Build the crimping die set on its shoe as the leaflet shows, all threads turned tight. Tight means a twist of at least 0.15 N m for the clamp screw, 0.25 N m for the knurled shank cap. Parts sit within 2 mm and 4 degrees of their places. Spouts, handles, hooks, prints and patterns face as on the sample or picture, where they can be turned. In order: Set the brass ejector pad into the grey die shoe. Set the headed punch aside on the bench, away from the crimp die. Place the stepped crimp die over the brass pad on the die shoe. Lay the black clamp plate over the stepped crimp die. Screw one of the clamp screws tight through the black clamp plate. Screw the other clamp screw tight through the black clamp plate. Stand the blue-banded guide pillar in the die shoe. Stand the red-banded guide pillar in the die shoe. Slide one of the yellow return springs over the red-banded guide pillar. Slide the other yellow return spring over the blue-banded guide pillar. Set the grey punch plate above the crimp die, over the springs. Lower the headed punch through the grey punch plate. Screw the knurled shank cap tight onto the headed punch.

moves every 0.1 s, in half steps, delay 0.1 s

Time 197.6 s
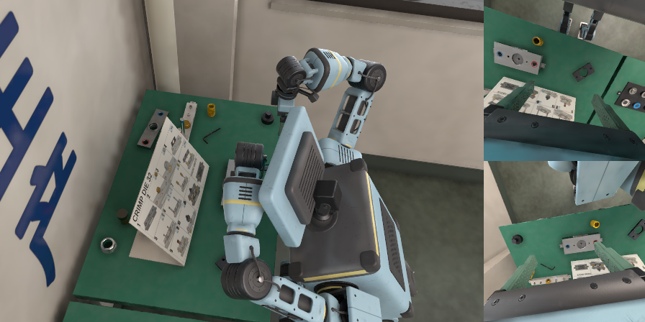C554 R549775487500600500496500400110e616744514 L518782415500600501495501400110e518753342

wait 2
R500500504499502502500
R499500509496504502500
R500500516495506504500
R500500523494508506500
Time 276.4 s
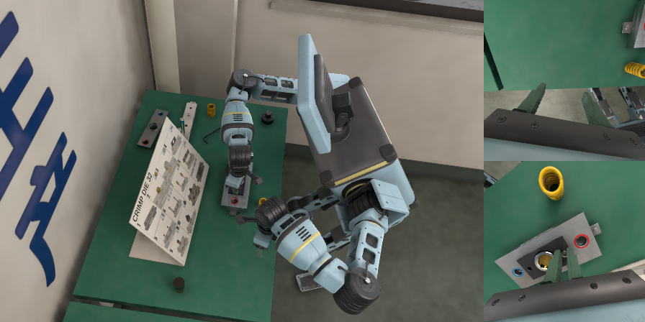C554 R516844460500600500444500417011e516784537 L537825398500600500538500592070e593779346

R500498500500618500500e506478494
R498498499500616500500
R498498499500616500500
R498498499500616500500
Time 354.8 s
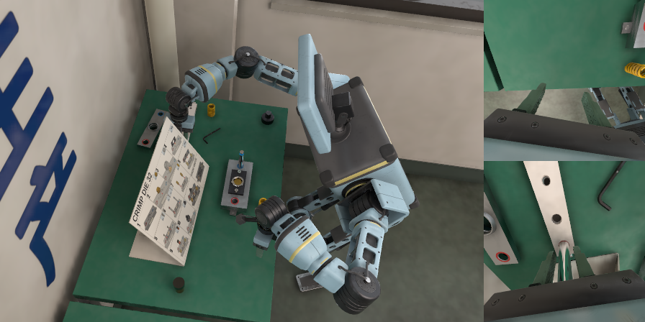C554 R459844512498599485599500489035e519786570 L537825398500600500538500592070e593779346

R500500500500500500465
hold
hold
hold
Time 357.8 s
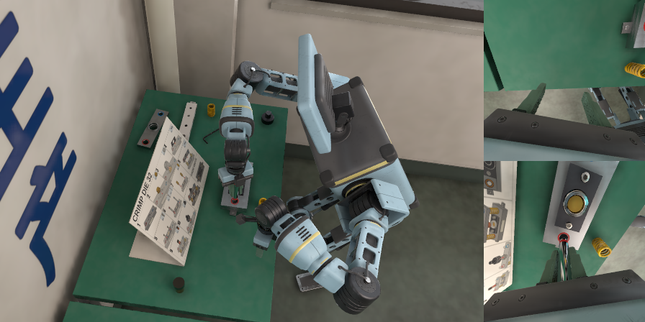C554 R515834450506599486592500540020e519773534 L537825398500600500538500592070e593779346

hold
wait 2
R497508501
R497518501499500497500
R499520502
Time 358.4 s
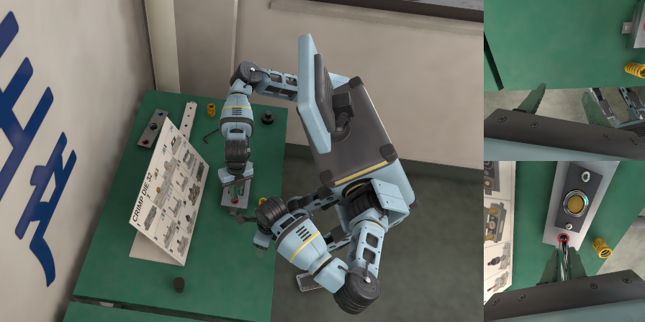C554 R515835450506599486592500540020e519775534 L537825398500600500538500592070e593779346

R499516502
R502514501
R503514499
R500516500
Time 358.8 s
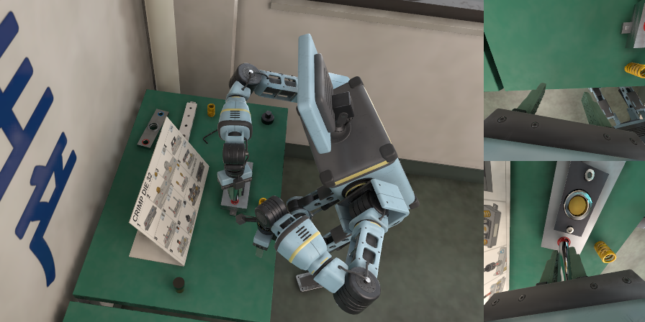C554 R515839450507599486592499540020e518776535 L537825398500600500538500592070e593779346

R500524500
R500530500
R500534500
R499538502
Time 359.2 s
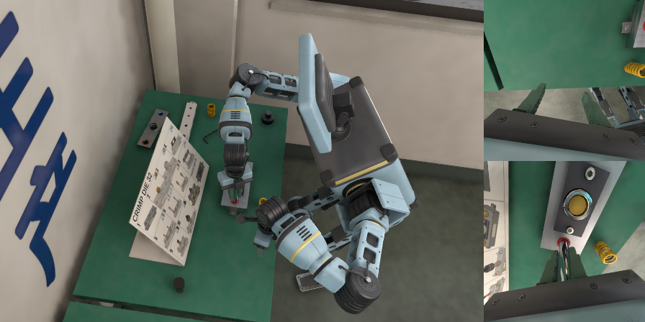C554 R515840450506599485592500540020e518777535 L537825398499600500538500592070e593779346

R499542502
R500546500
R500548500
R500548500
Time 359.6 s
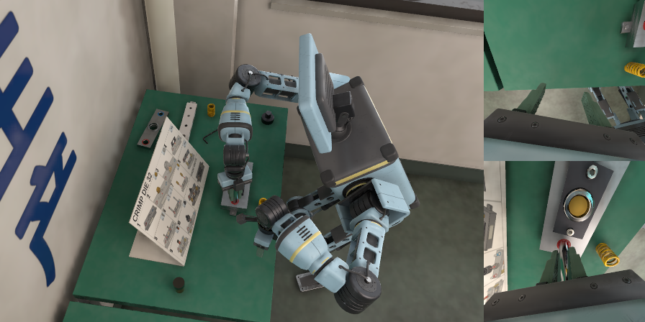C554 R515842450506599485592500540020e518778535 L537825398500600500538500592070e593779346

R500546500
hold
hold
R499526502
R499518502
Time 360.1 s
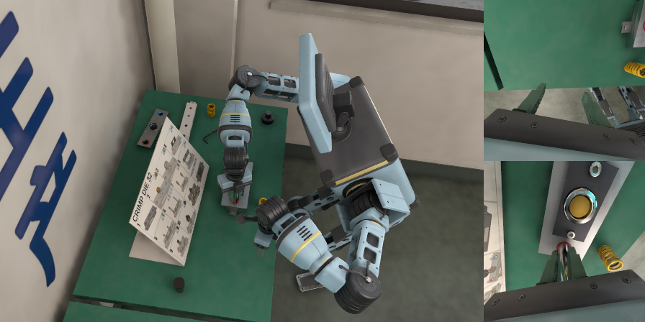C554 R515844450506599485592500540020e517779534 L537825398499600500538500592070e593779346

R500508500
R500502500
R500500500
hold
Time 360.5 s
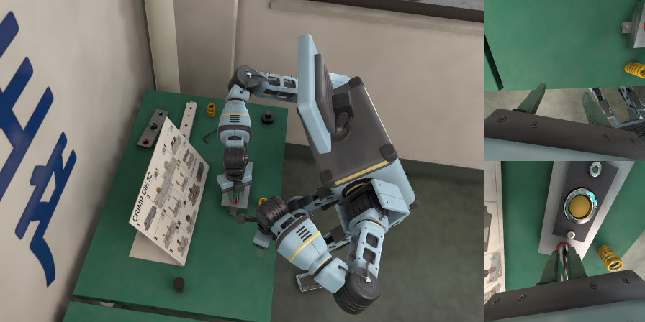C554 R515844450507599485592500540020e517779534 L537825398500600500538500592070e593779346

hold
R500500500502500501512
hold
hold
hold
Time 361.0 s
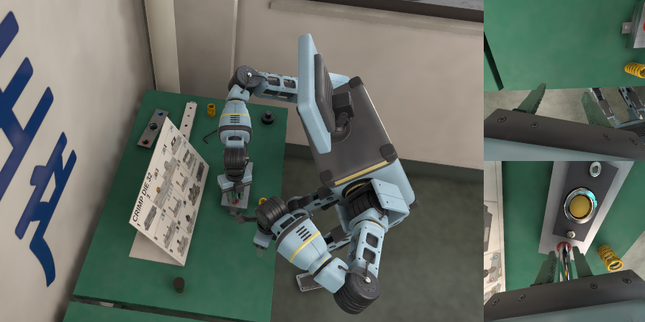C554 R515844450506599486592500540032e517779534 L537825398500600500538500592070e593779346

hold
hold
R500488500500500500515 L503500488500498500500
R500474500 L506500471500494500500
R500462500 L509500450500488500500
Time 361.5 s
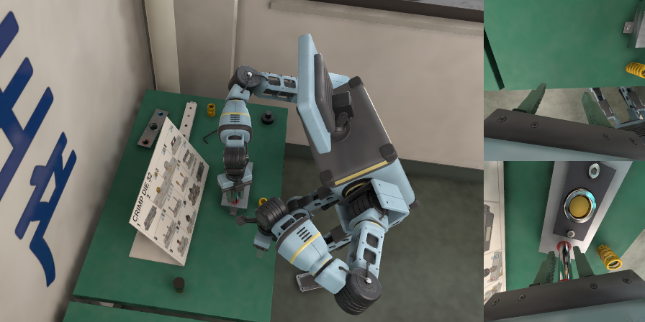C554 R515841450506599486592500540047e518777534 L537825395500600500536500593070e595780345

R500454500 L512500437500484500500
R500450500 L511498446500486500500e533528485
R502450501 L508498463500492500500
R500450500 L504500481
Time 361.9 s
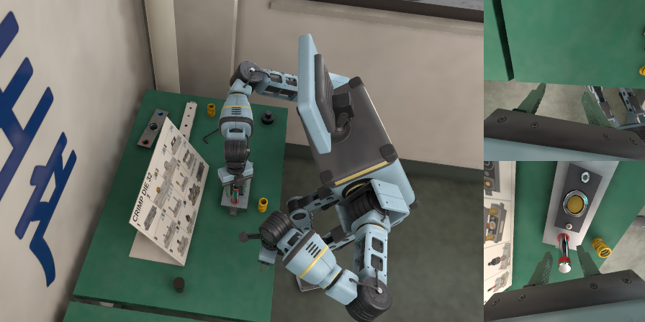C554 R515831450506599486592500540047e519773535 L540825384500600501527500596070e602785341

R500452500
R503456499500498500500
R508464498501494498500
R523482493504486500500
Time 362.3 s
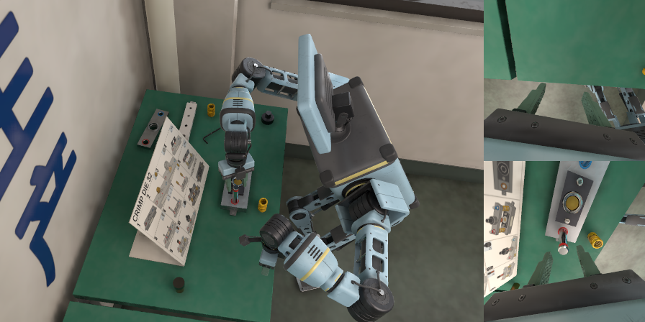C554 R516821450507599487591499542047e521769534 L540825383500600500527500596070e603786341

R539502489507476504500
R560518489508466507500e508490475
R574528493509458508500e509490473
R578536498511454509500
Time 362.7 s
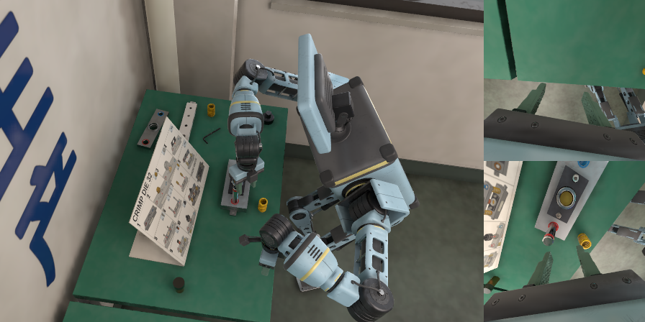C554 R528824448505600494578500562047e523767529 L540825383500600500527500596070e603785341

R570538500509458508500 L500502500
R554534500506468506500
R535532500504478505500
R519532500
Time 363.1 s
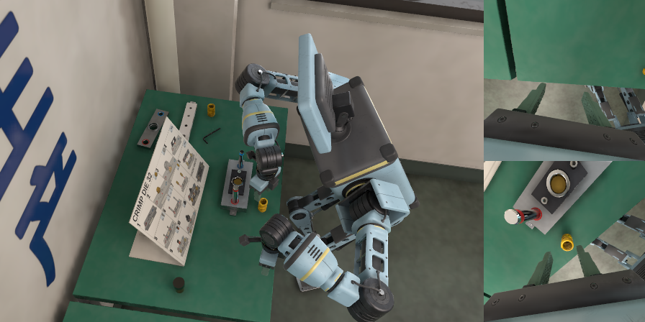C554 R540832448500600500560500580047e524767523 L540825383500600500527500596070e602785341

R505530499
R500518500500500500500
hold
hold
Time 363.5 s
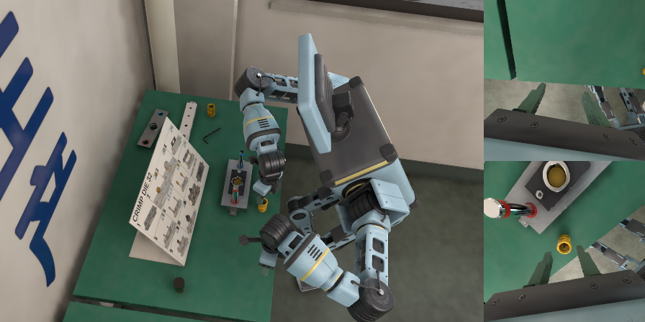C554 R541836448500600500559500581047e523769523 L540825383500600500527500596070e602785341

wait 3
R500514500
R499526497
R501532498
R500532500
